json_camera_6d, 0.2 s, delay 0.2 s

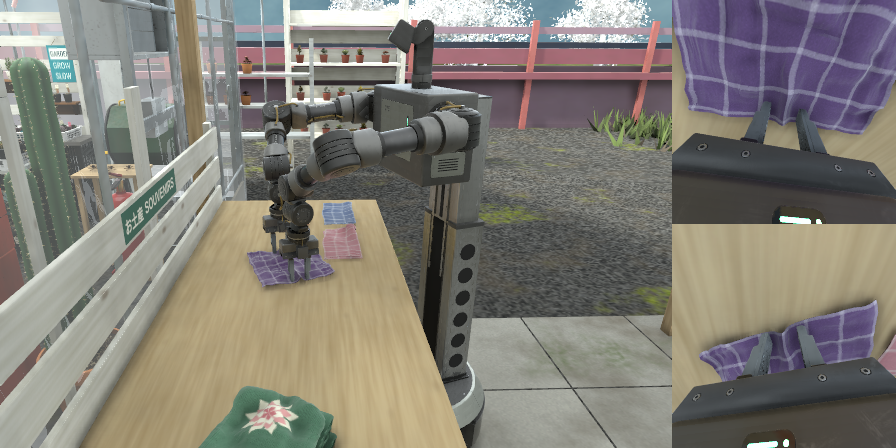R -189 85 1659, 0 94 35, 94 -12 33, 36. L -111 158 1468, -1 93 36, 94 -12 33, 36. Base. Camera 1486, 0 -93 -36
{"right": {"position": [-0.189, 0.085, 1.659], "rotation": [-0.349, -0.332, 0.876, 0.937, -0.121, 0.327], "gripper": 0.036}, "left": {"position": [-0.111, 0.158, 1.468], "rotation": [-0.351, -0.336, 0.874, 0.937, -0.121, 0.329], "gripper": 0.036}, "base": [0.000, 0.000, 0.000]}

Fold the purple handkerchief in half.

{"right": {"position": [-0.189, 0.088, 1.660], "rotation": [-0.349, -0.334, 0.876, 0.937, -0.122, 0.327], "gripper": 0.029}, "left": {"position": [-0.112, 0.163, 1.469], "rotation": [-0.351, -0.337, 0.874, 0.936, -0.120, 0.330], "gripper": 0.029}, "base": [0.000, 0.000, 0.000]}
